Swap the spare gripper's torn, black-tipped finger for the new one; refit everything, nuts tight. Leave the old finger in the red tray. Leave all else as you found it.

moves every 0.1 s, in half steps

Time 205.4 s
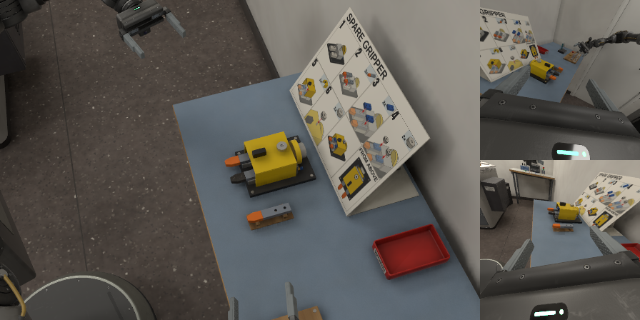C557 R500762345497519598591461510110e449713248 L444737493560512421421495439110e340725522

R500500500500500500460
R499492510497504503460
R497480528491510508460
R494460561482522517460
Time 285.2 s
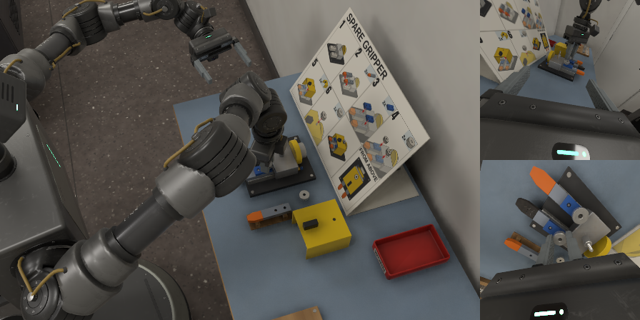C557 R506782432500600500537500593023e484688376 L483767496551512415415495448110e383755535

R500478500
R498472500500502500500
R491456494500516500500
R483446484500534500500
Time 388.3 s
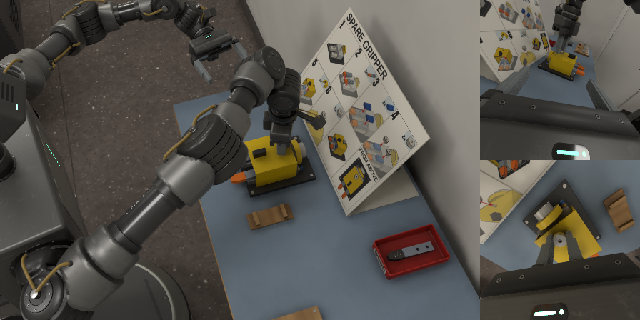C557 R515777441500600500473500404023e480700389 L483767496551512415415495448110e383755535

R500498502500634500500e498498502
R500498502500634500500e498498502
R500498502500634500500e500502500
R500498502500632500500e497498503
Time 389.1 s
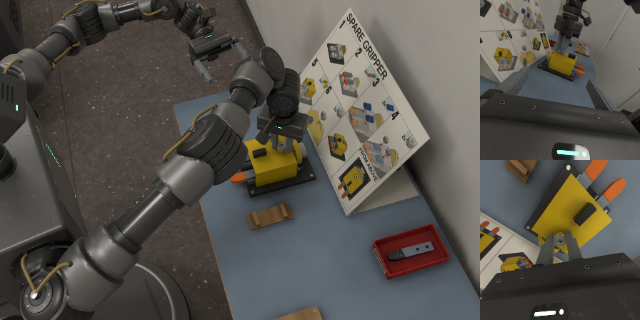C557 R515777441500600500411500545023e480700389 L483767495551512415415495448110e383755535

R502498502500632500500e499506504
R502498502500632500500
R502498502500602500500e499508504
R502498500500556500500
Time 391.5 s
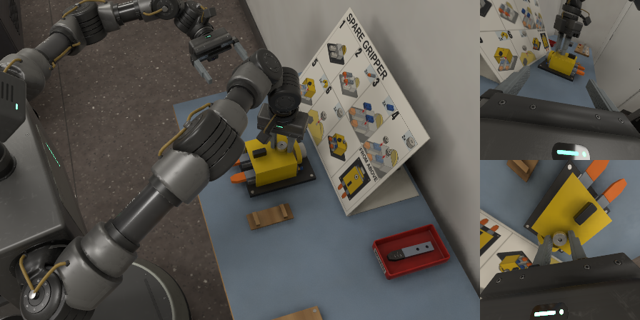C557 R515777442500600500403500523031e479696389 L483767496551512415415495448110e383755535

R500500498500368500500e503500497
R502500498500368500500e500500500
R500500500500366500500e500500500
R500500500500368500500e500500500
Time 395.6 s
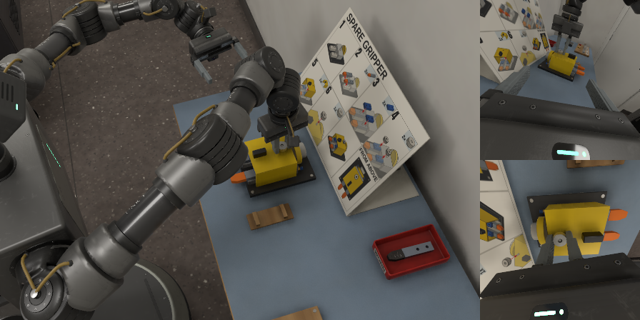C557 R515777441500600500406500466024e480700389 L483767496551512415415495448110e383755535

R500498500500634500500e500500498
R500498500500634500500e500500500
R500498500500632500500e500500500
R500498500500632500500e500500502
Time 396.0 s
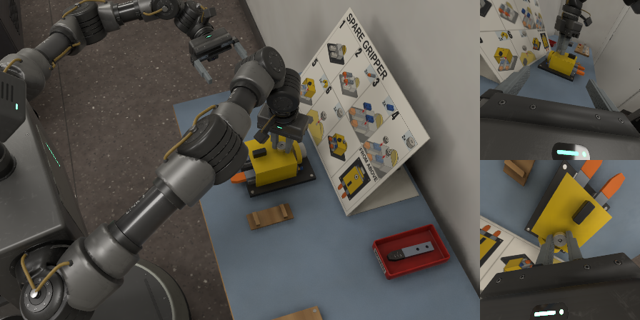C557 R515777441500600500414500551024e480700389 L483767496551512415415495448110e383755535

R500498500500634500500e500502502
R500498500500634500500
R500498500500610500500e501512506
R500498500500564500500
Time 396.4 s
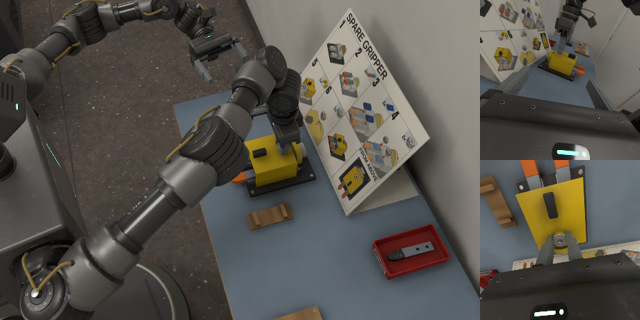C557 R515777442500600500476500597024e481702390 L483767496551512415415495448110e383755535

hold
hold
hold
R500498500500500500515
R500498500500500500508
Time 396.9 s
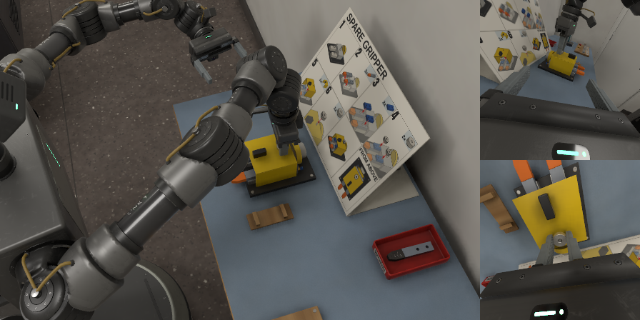C557 R515777442500600500480500598029e481702390 L483767496551512415415495448110e383755535

hold
R500500500
hold
hold
R500500500500478500500
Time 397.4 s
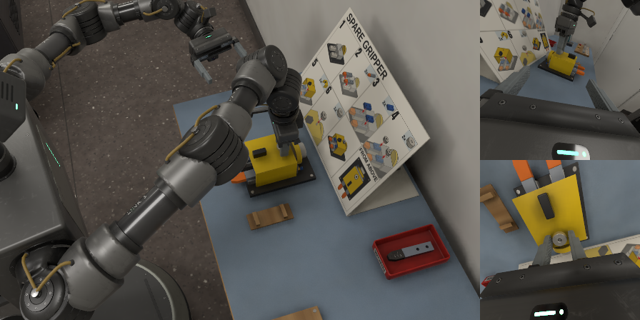C557 R515777442500600500480500598032e480702390 L483767496551512415415495448110e383755535

R500500500500432500500
R500498500500392498500e496470491
R498498500500372498500
R498498498500368500500
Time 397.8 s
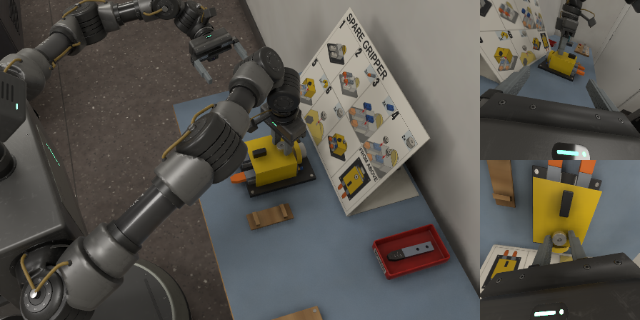C557 R515777442500600500429500570032e480698389 L483767496551512415415495448110e383755535

R500500498500368500500e497486497
R500500498500368500500e498494502
R500502500500366500500e500500500
R500500500500366500500e500500502
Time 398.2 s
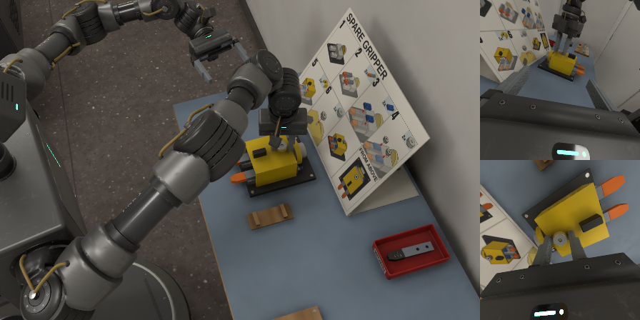C557 R515777442500600500400500490032e479696388 L483767496551512415415495448110e383755535

R500498500500368500500e500502500
R500498500500368500500e498498502
R500500500500368500500e498498500
R500500500500368500500e498496500
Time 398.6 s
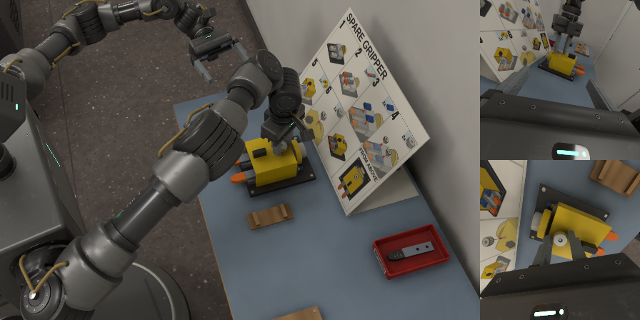C557 R515777442500600500444500417032e479696388 L483767496551512415415495448110e383755535

R500500500500366500500e500502500
R500500500500368500500e500502498
R500500500500368500500e500500498
R500500498500368500500e500500498
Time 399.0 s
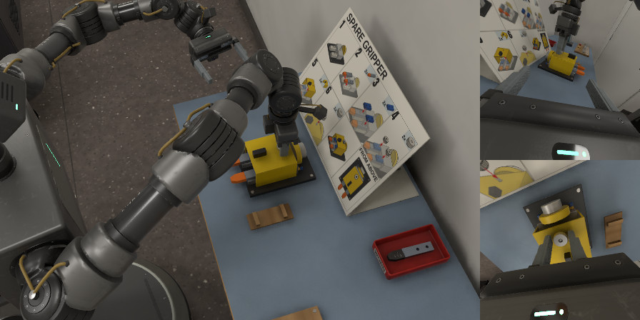C557 R515777442500600500528500404032e479696388 L483767496551512415415495448110e383755535

R500498498500368500500e500500498
R500500500500368500500e500500498
R500498500500366500500e500498498
R498500500500366500500e500500498
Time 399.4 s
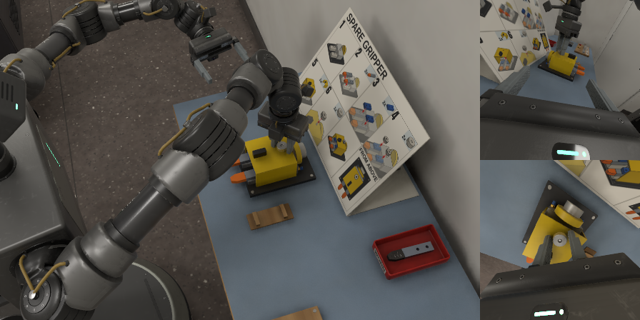C557 R515777442500600500592500461032e479695388 L483767496551512415415495448110e383755535

R498500500500368500500e500500498
R500500500500368500500e500500498
R502498500500366500500e500500500
R500500500500390500468
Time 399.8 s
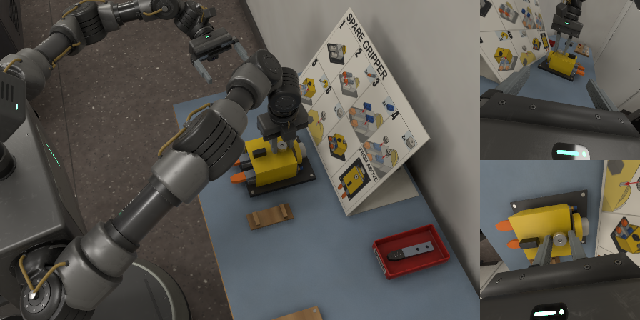C557 R515777442500600500589500546032e479695388 L483767496551512415415495448110e383755535

R500500500500436500500
hold
hold
R500498500500522500500
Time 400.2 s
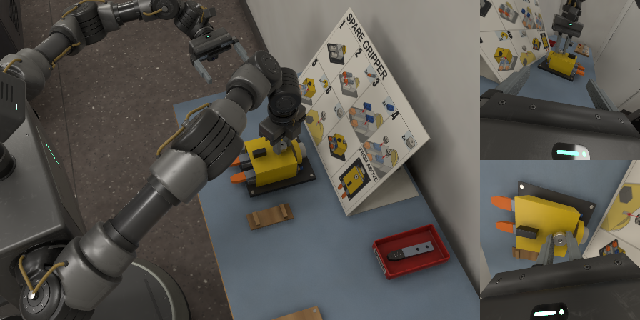C557 R515777442500600500572500569024e479695388 L483767496551512415415495448110e383755535

R500498500500566500500
R500498500500606500500
R500498500500628500500
R500498500500630500500
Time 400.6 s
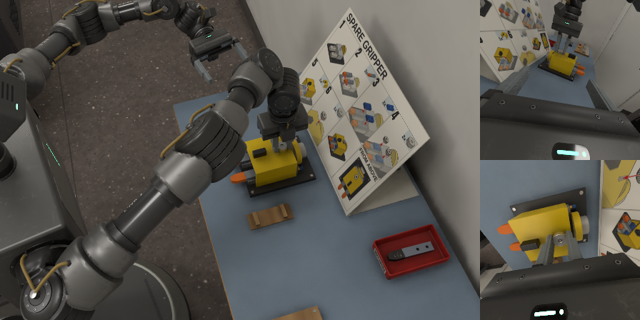C557 R515777442500600500598500519024e480698389 L483767496551512415415495448110e383755535

R500498500500630500500e502512502
R500498500500630500500e500502498
R500498500500630500500e498494498
R500498500500630500500
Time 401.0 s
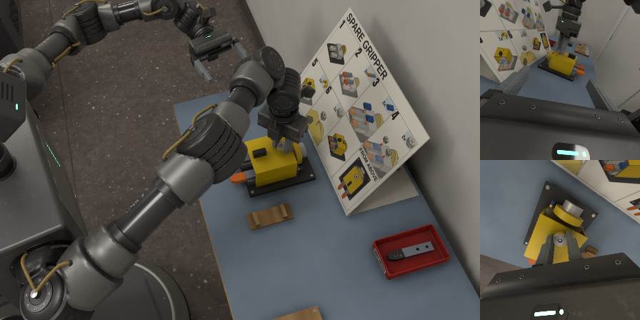C557 R515777442500600500578500438024e480700389 L483767496551512415415495448110e383755535

R500498500500630498500e500498500
R500498500500630498500e500498498
R500498500500628498500e500494498
R500498500500628500500e500500500
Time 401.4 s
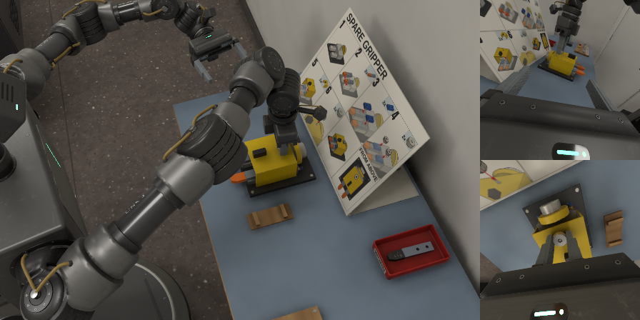C557 R515777442500600500505500400024e480700389 L483767496551512415415495448110e383755535

R500498500500630500500e500498500
R500498500500630500500e498500502
R500498500500630500500e498498500
R500498500500630500500e500500500
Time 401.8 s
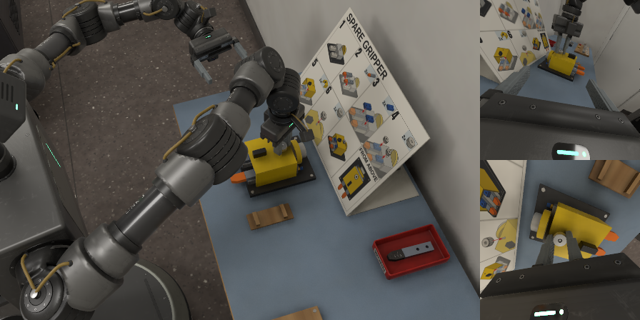C557 R515777441500600500427500432024e480700389 L483767496551512415415495448110e383755535

R500498502500628500500e500500500
R500498502500628500500e498498502
R500498502500630500500e498500502
R500498502500630500500e498498500
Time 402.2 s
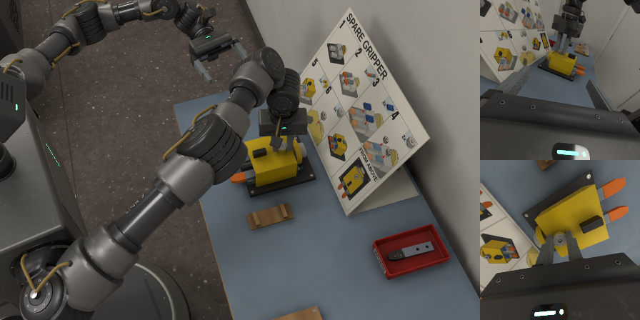C557 R515777441500600500400500510024e480700389 L483767495551512415415495448110e383755535

R500498502500630500500e500500500
R500498500500630500500e500502500
R500498500500630500500e502506498
R500498500500618500500
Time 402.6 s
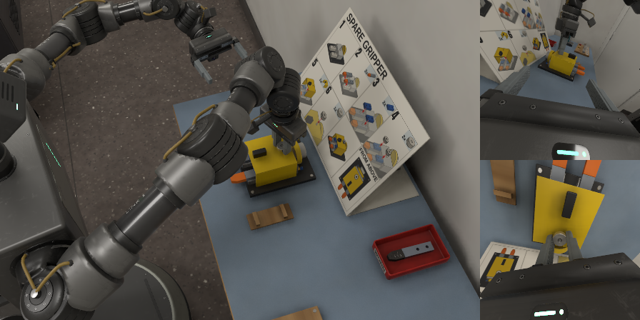C557 R515777442500600500441500581024e480700389 L483767496551512415415495448110e383755535

R500498500500588500500
R498498500500554500500
R498498500500526500500
hold
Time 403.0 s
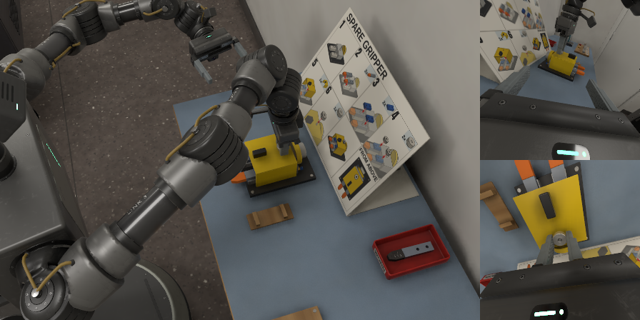C557 R515777442500600500479500598024e480702390 L483767496551512415415495448110e383755535

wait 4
R498496500
hold
hold
R498496500500502500515
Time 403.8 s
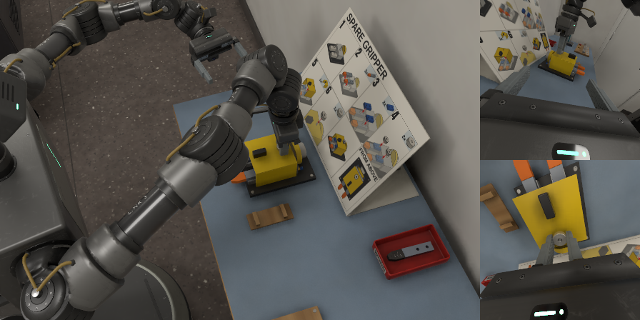C557 R515777442500600500480500598024e480702390 L483767496551512415415495448110e383755535

R498496500500502500511
hold
R500500500500500500500
R500490500
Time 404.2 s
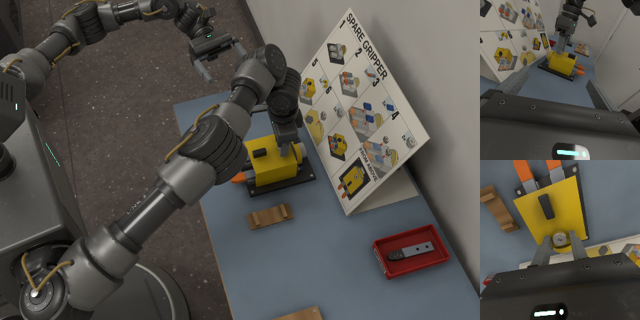C557 R515777442500600500480500598035e480702390 L483767496551512415415495448110e383755535

R500464500e486466499
R495432497500486500503e478444497
R484412488499456504500e471428494
R476416480497424505508e470428487
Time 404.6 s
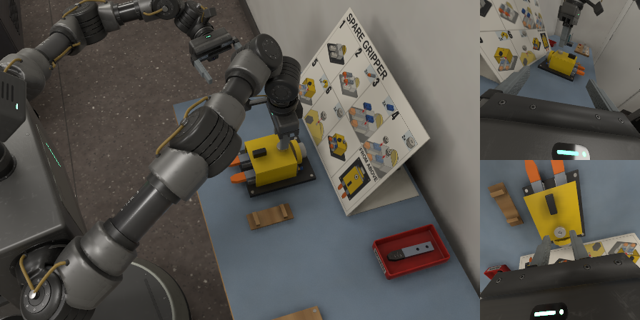C557 R514766441499600500470500595038e477694390 L483767496551512415415495448110e383755535

R471440473494396507500e473430482
R467470471492384509504e476440480
R465486470490376508500e478448481
R465494470491378506505e483460486
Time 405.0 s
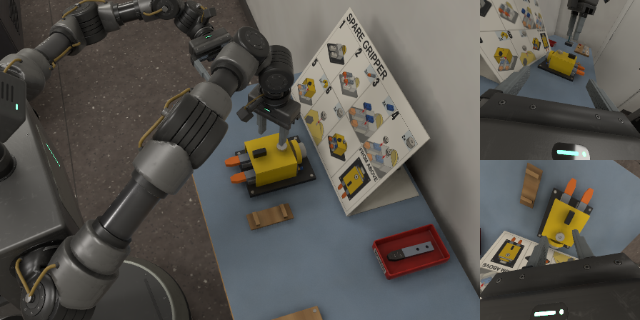C557 R508758436497600494414501551047e472681386 L483767496551512415415495448110e383755535

R465496470489376504500e485466484
R467498471489378502504e488468481
R469500471488376499500e489466477
R471498471487378495503e491466476
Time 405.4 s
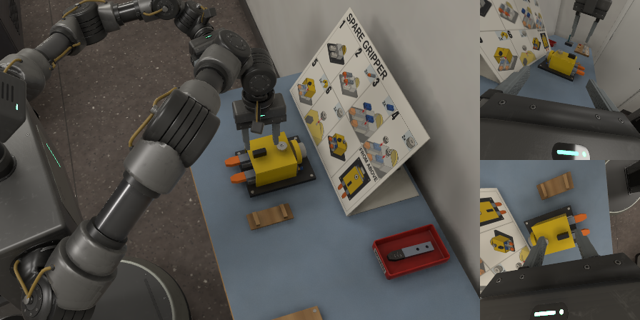C557 R502758430504599486404500471056e469675382 L483767496551512415415495448110e383755535

R473498472482380488500e489466477
R477496475479386481500
R480496477479394473500
R483496482481400463500
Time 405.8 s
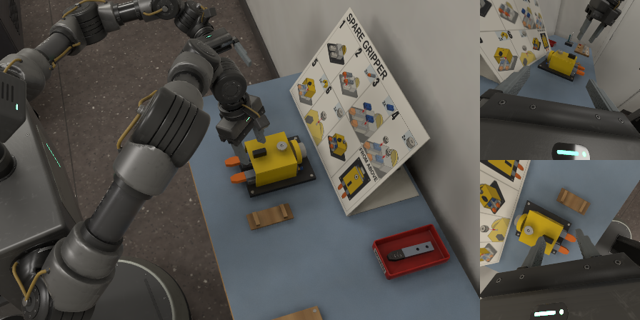C557 R497757425527595485451501413059e466667378 L483767496551512415415495448110e383755535

R484494486487402456500
R484492490494408454504e461452471
R483492492499410455500e471458465
R483494494505420458500e485470466
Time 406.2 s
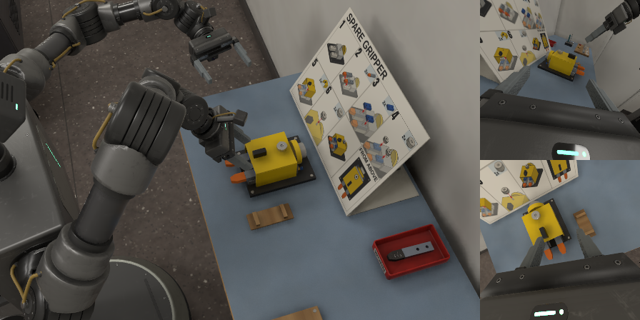C557 R494756423557582508513500401063e458658373 L483767496551512415415495448110e383755535

R484494497509436469497e501482467
R490496498509458479500e509492477
R496498499504478489500
hold
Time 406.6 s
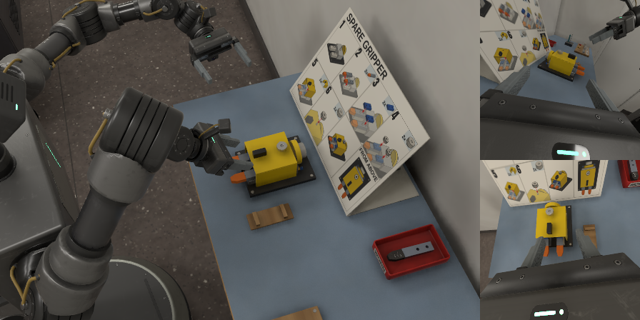C557 R492756423564571531544500410060e459656368 L483767495551512415415495448110e383755535

hold
hold
hold
hold
hold
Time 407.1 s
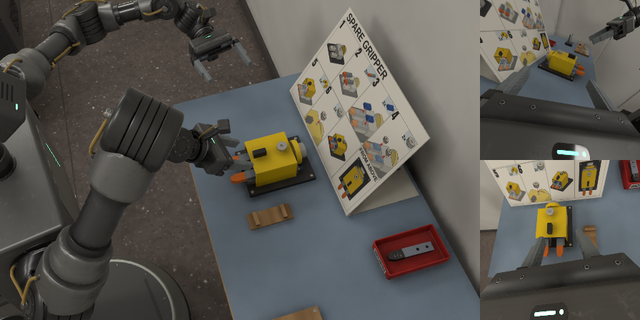C557 R492756423564571531544500410060e459656368 L483767496551512415415495448110e383755535

hold
R502500500
hold
hold
R500500500
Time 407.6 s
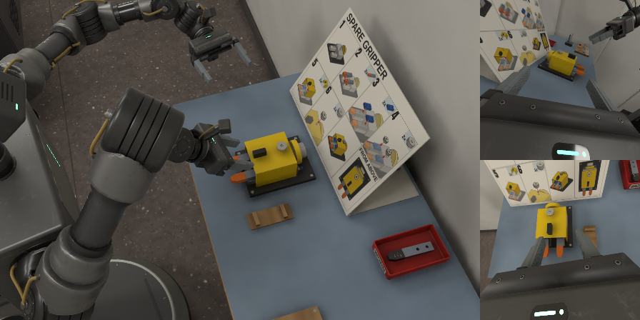C557 R492756423564571531544500410060e459656368 L483767496551512415415495448110e383755535

hold
hold
hold
hold
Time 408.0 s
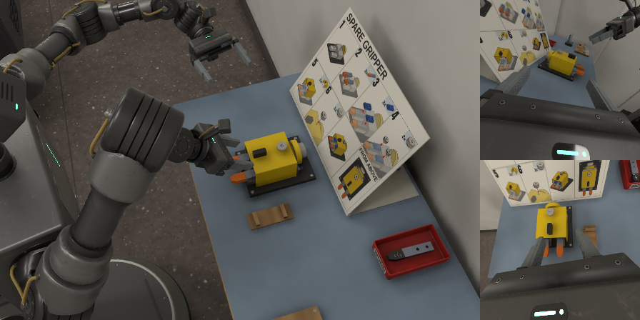C557 R492756423564571531544500410060e459656368 L483767496551512415415495448110e383755535

hold
hold
hold
hold
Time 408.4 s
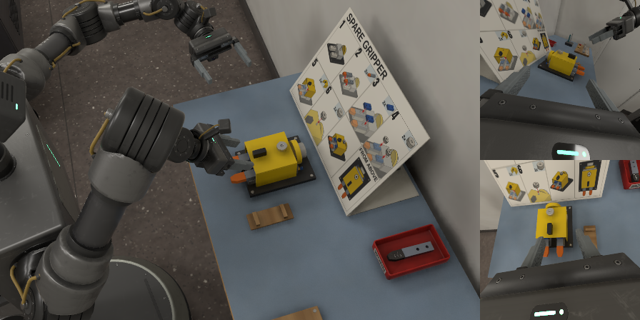C557 R492756423564571531544500410060e459656368 L483767496551512415415495448110e383755535

done
